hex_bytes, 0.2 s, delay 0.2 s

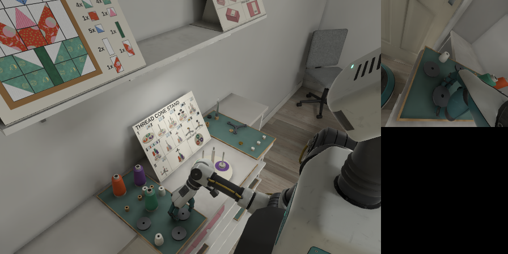R -23 920 617, 0 100 0, -85 0 -53, 51, tips 15 13 124, 24 79 125, 7 80 125, -10 40 62, -21 39 55. Base. Camera 941, 1 61 80, 100 -1 0

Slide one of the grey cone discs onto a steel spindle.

7DE7E17287FE80081B9F0800800800800800800800800800800800800800800800800800800
